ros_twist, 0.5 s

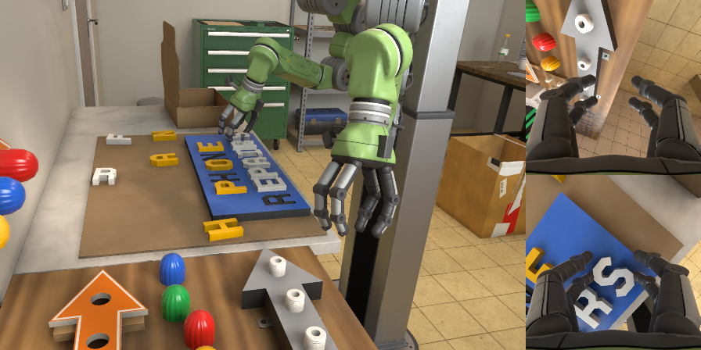R 324 -185 868, 25 -28 -93, -75 -66 0, 57, tips 18 -36 147, 18 36 147, -18 38 147, -18 -37 147. L 305 560 962, 18 31 -93, -95 -20 -25, 50, tips 18 33 147, 18 -33 147, -18 -33 147, -18 33 146. Base. Camera 610 1105 1292, -26 -88 -39, -96 26 6

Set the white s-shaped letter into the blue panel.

right_twist: {linear: {x: -0.001, y: -0.001, z: -0.001}, angular: {x: 0.00, y: 0.00, z: 0.00}}
right_gripper: {position: 0.076}
right_thumb: {thumb_x: 0.000, thumb_y: -0.020, thumb_z: -0.001}
right_index: {index_x: 0.000, index_y: 0.019, index_z: 0.000}
right_middle: {middle_x: 0.000, middle_y: 0.034, middle_z: 0.003}
right_ring: {ring_x: 0.000, ring_y: -0.033, ring_z: 0.003}
left_twist: {linear: {x: 0.000, y: 0.000, z: 0.000}, angular: {x: 0.00, y: 0.00, z: 0.00}}
left_gripper: {position: 0.051}
left_thumb: {thumb_x: 0.000, thumb_y: 0.000, thumb_z: 0.000}
left_index: {index_x: 0.000, index_y: 0.000, index_z: 0.000}
left_middle: {middle_x: 0.000, middle_y: 0.000, middle_z: 0.000}
left_ring: {ring_x: 0.000, ring_y: 0.000, ring_z: 0.000}
cmd_vel: {linear: {x: 0.000, y: 0.000}, angular: {z: 0.000}}
